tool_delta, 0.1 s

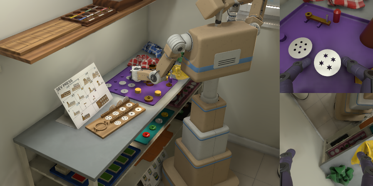R 702 958 2356, 0 100 0, -92 0 -39, 126, tips 0 -74 146, 0 74 147. L -28 1263 2222, 1 72 69, 100 0 -1, 63, tips 0 40 146, 0 -40 146. Base. Camera 1285, 0 53 85, 100 0 0

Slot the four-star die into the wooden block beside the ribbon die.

R500500500500500500500 L499501501500500500501t500500500i500500500 B500500500
